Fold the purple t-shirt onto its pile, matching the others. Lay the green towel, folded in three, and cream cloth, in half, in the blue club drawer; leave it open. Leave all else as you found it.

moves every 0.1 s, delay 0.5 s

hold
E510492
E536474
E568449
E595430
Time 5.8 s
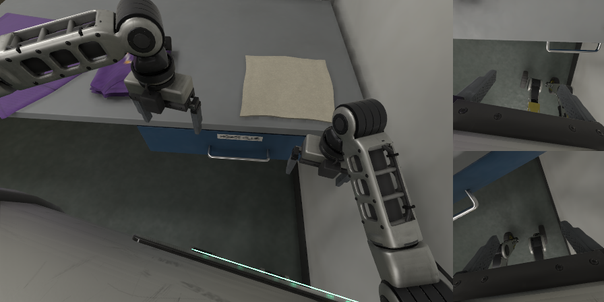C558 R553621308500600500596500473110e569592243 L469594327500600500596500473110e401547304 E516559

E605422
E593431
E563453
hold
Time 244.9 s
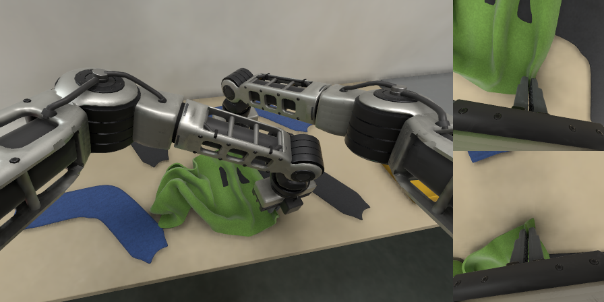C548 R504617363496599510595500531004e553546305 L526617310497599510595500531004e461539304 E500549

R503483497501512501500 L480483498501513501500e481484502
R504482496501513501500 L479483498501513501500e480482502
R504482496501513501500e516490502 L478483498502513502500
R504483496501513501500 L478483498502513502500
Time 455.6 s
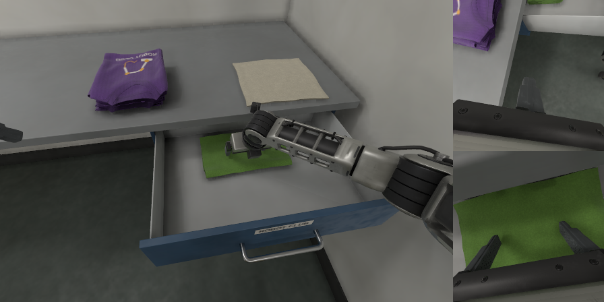C548 R514627365491588547598500519105e573566294 L399572324531585543518539410000e370525229 E500549

R514489483497500499500
R514489483497500499500
R514489483497500500500
R513490484497500500500
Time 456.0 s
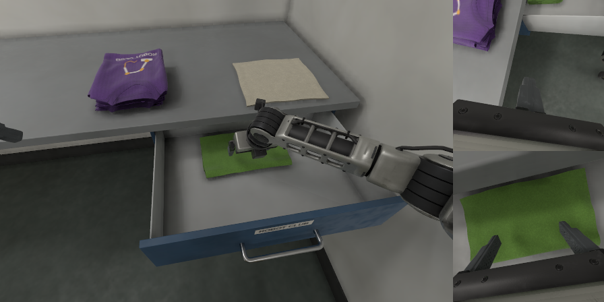C548 R517621360491588546598499520105e580564292 L399572324531585543518539410000e370525229 E500549

R508494490
hold
hold
hold
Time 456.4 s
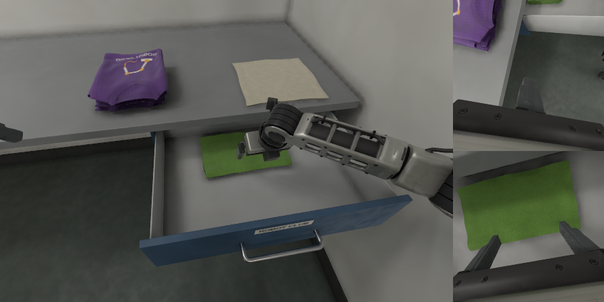C548 R523616353492590543598500520105e588563289 L399572324531585543518539410000e370525229 E500549

hold
hold
R500500501
hold
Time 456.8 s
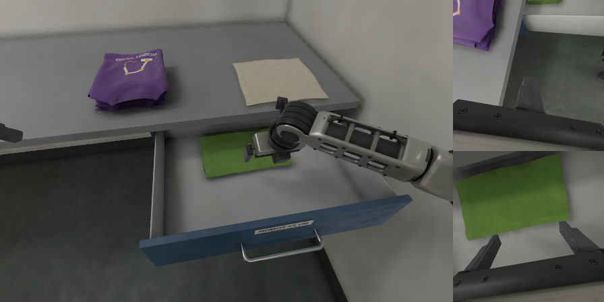C548 R527613348492591540598500520105e592561287 L399572324531585543518539410000e370525229 E500549

R500500501
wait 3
R500498500e500495502 L500498500
R500493500e500490502 L500493500e500493501
R500487500e500485501 L500486500e500487501
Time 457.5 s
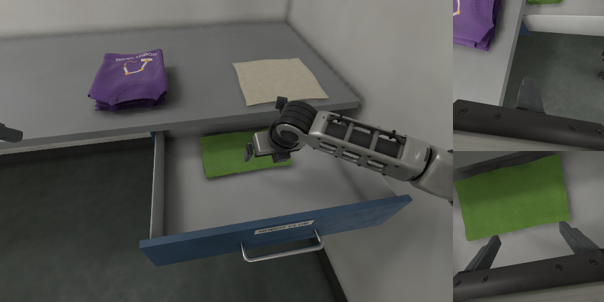C548 R527613349492591540598500520105e592561287 L399572324531585543518539410000e370525229 E500549

R500481499e500481500 L500481500e500482501
R500475500e500478501 L500475500e500479501
R500475500e500478501 L500475500e500479500
R500478500e500479500 L500479500e500480500
R500479500e500479500 L500479500e500479500
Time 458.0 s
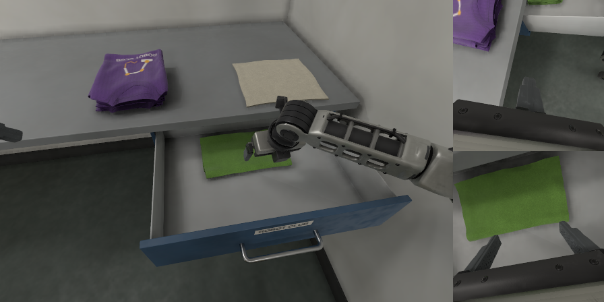C548 R527613349492591540598500520105e592560288 L399572324531585543518539410000e370525229 E500549

R500479500e500479500 L500478500e500479500
R500480500e500480500 L500480500e500479500
R500481500e500480500 L500481500e500479501
R500481500e500480500 L500481500e500480500
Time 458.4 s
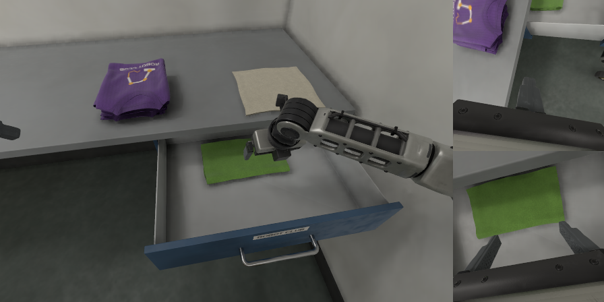C548 R527612349492591540598500520105e592560288 L399570324531585543518539410000e370525230 E500549

R500479500e500480500 L500479500e500480500
R501480500e500480500 L500480500e500480500
R500482500e499481500 L500482500e500480501
R500488500e498483499 L500487500e500481501
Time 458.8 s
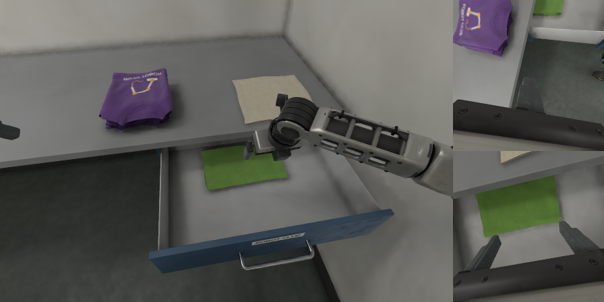C548 R527611349492591540598500520105e592560288 L399570324531585543518539410000e370525230 E500549

R500494500 Le500489500
hold
hold
hold
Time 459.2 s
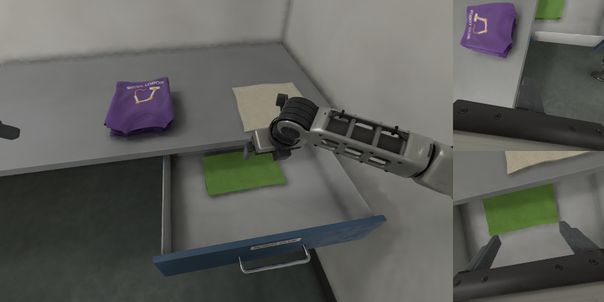C548 R527611349492591540598500520105e592560288 L399570324531585543518539410000e370524229 E500549

hold
L500499500
B501500501
B504500504
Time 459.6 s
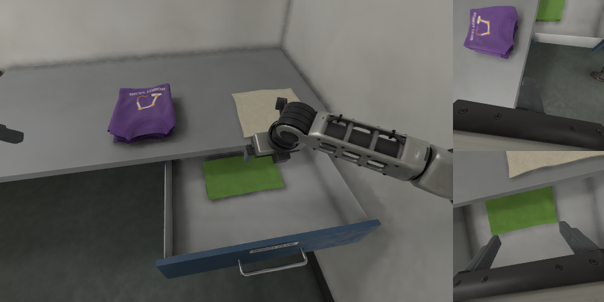C548 R527614349492591540598500520105e592561288 L399572324531585543518539410000e370525229 E500549

B507500507
B510500510
B512500512
B513500514
B514500515
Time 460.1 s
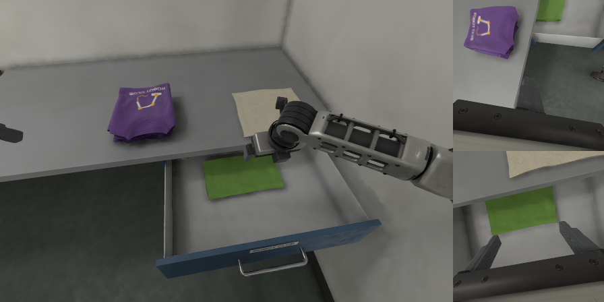C548 R527613349492591540598500520105e592561288 L399572324531585543518539410000e370525230 E500549

B514500515
B514500515
B513501514
B512501512
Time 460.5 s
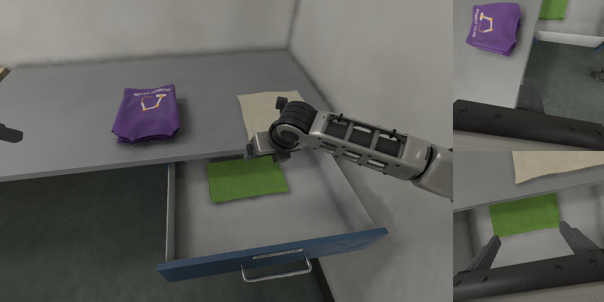C548 R527613349492591540598500520105e592561289 L399572324531585543518539410000e370525229 E500549

L500500500 B510500510
B508500508
B505500505
hold
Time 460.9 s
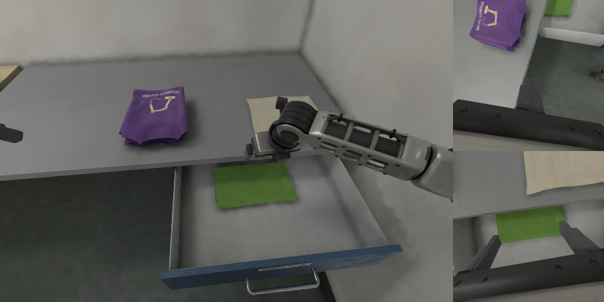C548 R527613349492591540598500520105e592561289 L399572324531585543518539410000e370525229 E500549

hold
hold
R507503510500501500500 L514503506499500502510
R515506521500503500500 L529507512498501503513
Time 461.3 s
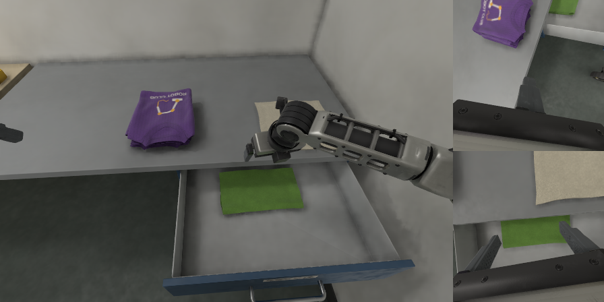C548 R527613349492591540598500520105e592561288 L399572324531585543518539410000e370525229 E500549

R518508526501504500500 L536508515497501504500
R518507525501503500500 L535507514497501504507
R517506524501503500500 L534507513497501503500
R517507524501503500500 L534508513497501503507
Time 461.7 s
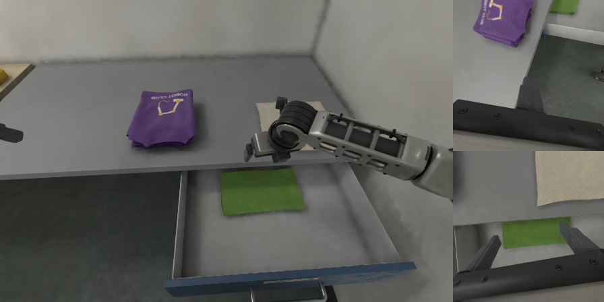C548 R527613349492591540598500520105e592561288 L399572324531585543518539410000e370525230 E500549

R517508524501503500500 L534508514497501504500
R518507525501504500500 L534508514497501504506
R518506525501504500500 L534507514498501504500
R517507524501503500500 L534507514498501504507e516501537
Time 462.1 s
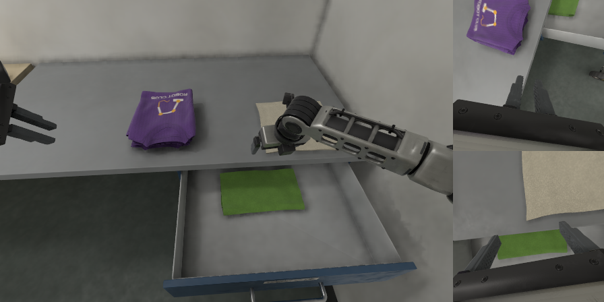C548 R535617360494591541599500515105e591560289 L414575331526588539514536408020e371527245 E500549

R517507524501503500500 L534507514497501504500
R516507522501503500500 L532507513497501503500
R510504514 L520505507
L506501502500500501500
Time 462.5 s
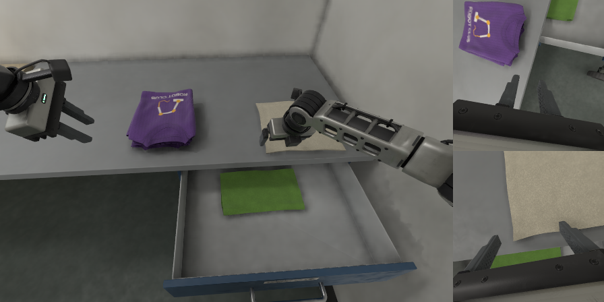C548 R541620369496591542599500510105e589560290 L427578336522591535511533406033e374529257 E500549

hold
hold
R501501500
R501502500
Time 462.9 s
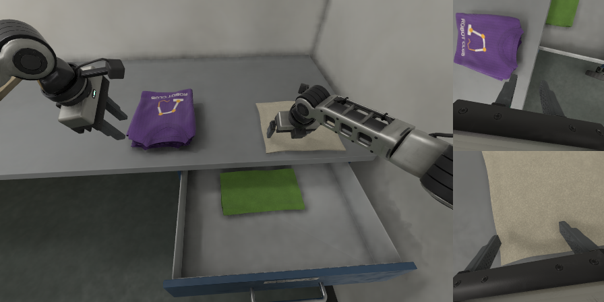C548 R548623380497590543600500506105e583560293 L442582342518594531508530405040e382530273 E500549

R500503501 L500500500
R499504501
R499504501
R501505500
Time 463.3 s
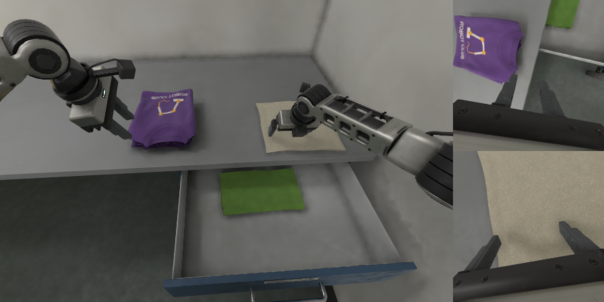C548 R549623381498590544600500505105e583560294 L443582343517594531508530405040e383530275 E500549

R501505500
R500504501
R499504501
R500504501500501500500
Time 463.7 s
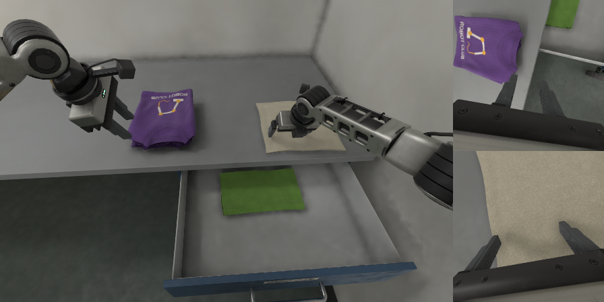C548 R549624381498590544600500506105e582560294 L443582343517594531508530405040e383530275 E500549

R500504501
R500502500
hold
hold
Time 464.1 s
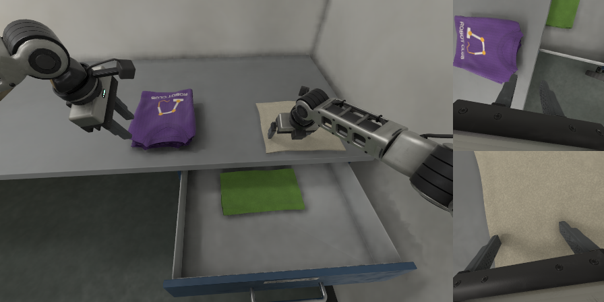C548 R549626381498590544600500505105e581561294 L443582343517594531508530405040e383530275 E500549

hold
R500501500
R500502500
hold
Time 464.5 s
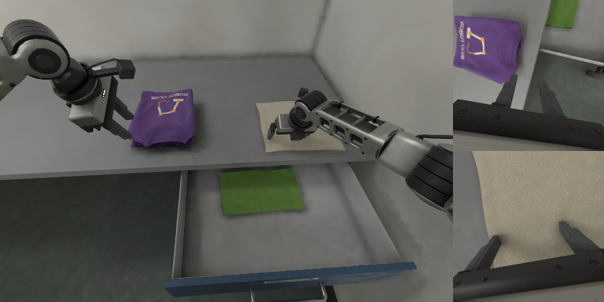C548 R549627382498590544600500505105e580561294 L444582343517594531508530405040e383530275 E500549

hold
R500502500
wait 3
R497502500499500500500
R492502499
R487502497
R486503497499499500500
R486503497
R486503497
R486503496
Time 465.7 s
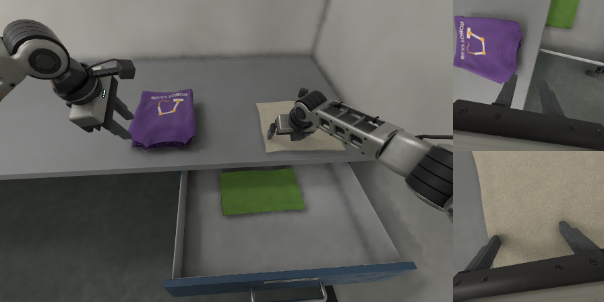C548 R549628382498590544600500505105e580561294 L443582343517594531508530405040e383530275 E500549

R485504496
R485504497499499500500
R485504497
R486504496
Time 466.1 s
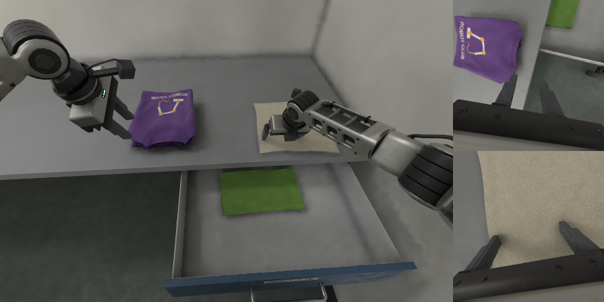C548 R544628381498590543600500505105e577562295 L443582343517594531508530405040e383530275 E500549

R486504496
R486504496499499500500
R486505496
R486505496
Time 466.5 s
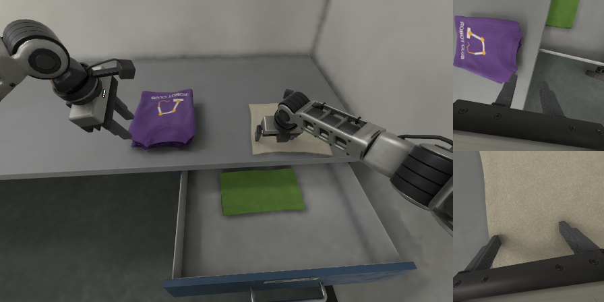C548 R538628380498590543600500506105e575562295 L443582343517594531508530405040e383530275 E500549

R485505496
R485505495
R486505495498499500500
R486505496
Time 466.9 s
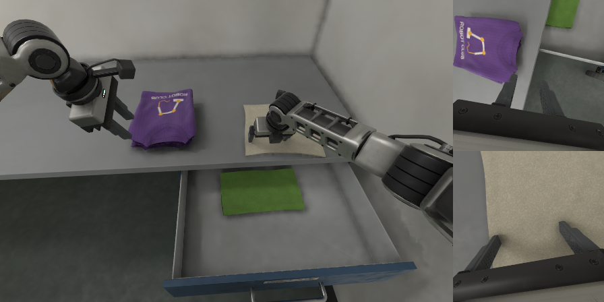C548 R532628379497590542600500506105e572563296 L443582343517594531508530405040e383530275 E500549

R486505496
R486505494
R487505492
R488505491498499500500
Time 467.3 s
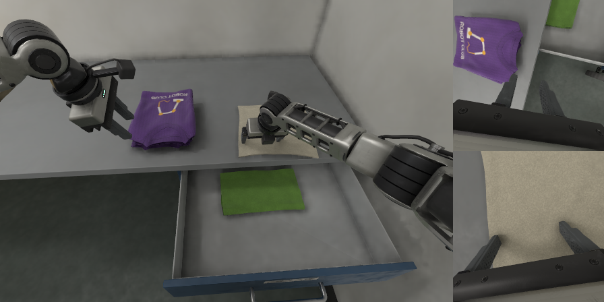C548 R527628377497590543600500507105e569563296 L443582343517594531508530405040e383530275 E500549

R489506491
R488506490498500500500
R488507490498500500500
R488507490
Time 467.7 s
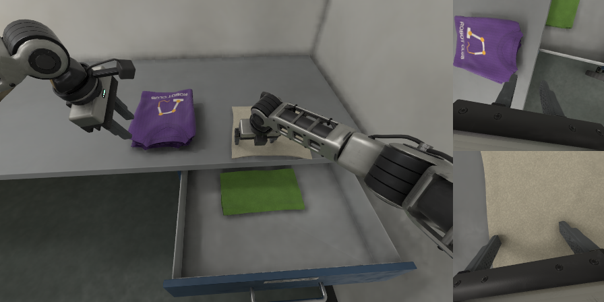C548 R521628376497591542600500507105e566564297 L443582343517594531508530405040e383530275 E500549

R489507489498499500500
R489507489497499500500
R489507490
R488508489
